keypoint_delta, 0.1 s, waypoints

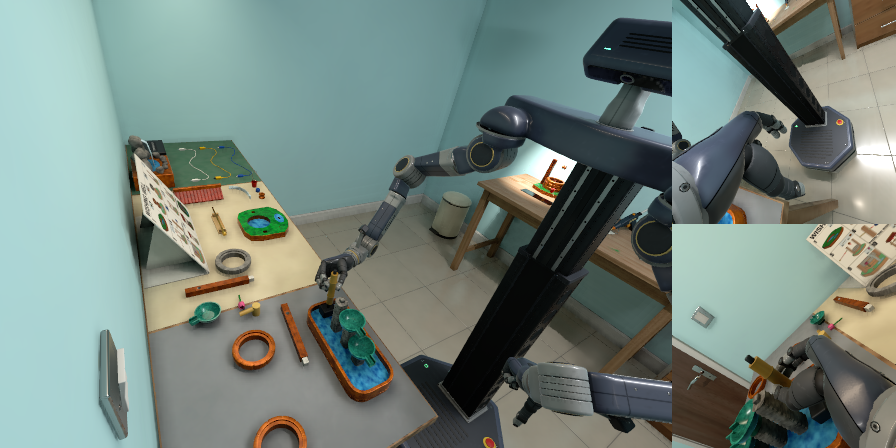R 81 655 676, -1 10 -100, -100 1 1, 15, tips 15 31 124, 24 60 125, 6 61 125, -10 42 56, -22 41 51. L 491 638 371, 2 100 1, -48 1 -88, 80, tips 15 1 124, 24 -94 126, 7 -94 126, -10 -40 66, -21 -39 59. Base. Camera 789, 8 55 83, 99 -14 0

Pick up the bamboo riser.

R500502501485500500513499500t502517495i499493498m500492497r501499501l501499501 L500500500503499503497500496t500500500i500501500m500500500r500500500l500500499 B499501500
